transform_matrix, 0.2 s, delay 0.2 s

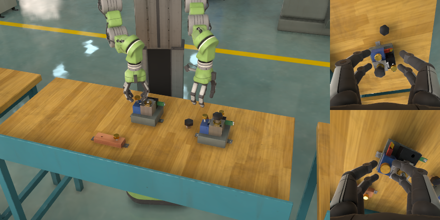R 381 -64 114, 0 0 -100, -16 99 0, 32, tips 18 -24 146, 18 24 146, -18 23 146, -18 -23 146. L 476 231 175, 0 0 -100, -88 48 0, 64, tips 19 40 147, 18 -40 147, -18 -40 147, -18 40 147. Base. Camera 1732 171 991, -82 -7 -57, -7 100 -2
right matrix: -0.986 -0.164 -0.004 0.381 -0.164 0.986 0.000 -0.064 0.004 0.000 -1.000 0.114; gripper: 0.032; thumb: 0.018 -0.024 0.146; index: 0.018 0.024 0.146; middle: -0.018 0.023 0.146; ring: -0.018 -0.023 0.146
left matrix: -0.481 -0.877 0.002 0.476 -0.877 0.481 -0.001 0.231 0.000 -0.002 -1.000 0.175; gripper: 0.064; thumb: 0.019 0.040 0.147; index: 0.018 -0.040 0.147; middle: -0.018 -0.040 0.147; ring: -0.018 0.040 0.147
base: 0.000 0.000 0.000

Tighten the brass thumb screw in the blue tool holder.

right matrix: -0.422 -0.906 -0.003 0.378 -0.906 0.422 -0.005 -0.061 0.006 0.001 -1.000 0.114; gripper: 0.031; middle: -0.018 0.024 0.146; ring: -0.018 -0.024 0.147
left matrix: -0.481 -0.877 0.003 0.476 -0.877 0.481 -0.001 0.232 -0.001 -0.003 -1.000 0.175
